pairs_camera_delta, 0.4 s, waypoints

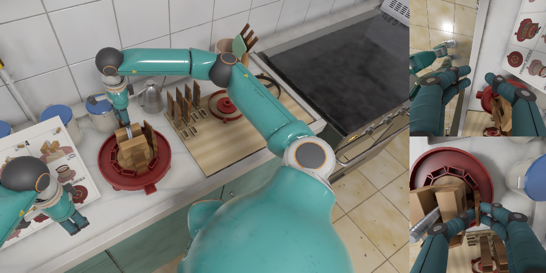R -259 -56 941, -9 57 82, -47 -75 47, 3, tips 0 -10 145, 12 10 146, -12 10 146. L -311 190 707, -2 52 86, -64 -67 39, 22, tips 0 20 145, 12 -19 147, -12 -19 146. Base. Camera 924, 6 -58 -81

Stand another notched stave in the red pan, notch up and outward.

R: position x=+0 y=+0 z=+0 rotation rx=+0.5 ry=+0.0 rz=+0.1 grip=+7 thumb thumb_x=+0 thumb_y=-3 thumb_z=+0 index index_x=+0 index_y=+4 index_z=+0 middle middle_x=+0 middle_y=+4 middle_z=+0 | L: position x=+0 y=+0 z=+0 grip=+1 thumb thumb_x=+0 thumb_y=+0 thumb_z=+0 index index_x=+0 index_y=+0 index_z=+0 middle middle_x=+0 middle_y=+0 middle_z=+0 | base forward=+0 left=+0 turn_left=+0.0
